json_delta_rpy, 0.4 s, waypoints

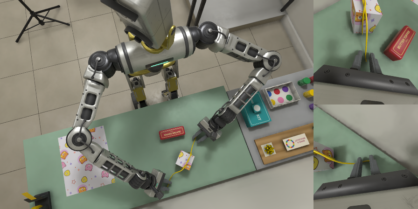R 620 -117 23, 46 54 -71, 76 -65 0, 22. L 451 100 24, 30 -64 -70, -90 -43 0, 22. Base. Camera 412 -105 940, -21 6 -97, 30 95 0

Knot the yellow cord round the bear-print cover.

{"right": {"position": {"x": -4.0, "y": -14.3, "z": 63.5}, "rotation": {"roll": -0.1, "pitch": 0.0, "yaw": 0.0}}, "left": {"position": {"x": -11.7, "y": 13.9, "z": 64.0}, "rotation": {"roll": 0.0, "pitch": -0.1, "yaw": 0.0}}}
